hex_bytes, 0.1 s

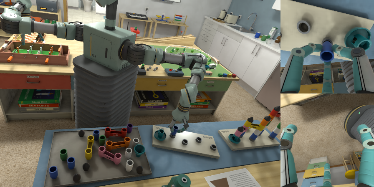R -709 528 1275, 0 100 0, 86 0 -51, 142, tips 0 -82 147, 71 41 147, -71 41 147. L 326 697 737, 0 100 0, -80 0 -60, 25, tips 0 20 145, 19 -10 145, -18 -10 145. Base. Camera 777, 10 55 83, 98 -17 0

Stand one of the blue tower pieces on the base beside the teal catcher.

8008008008008008000008008008008008008008008008008007FE844800800800ED9800800800800800800800800800800800800
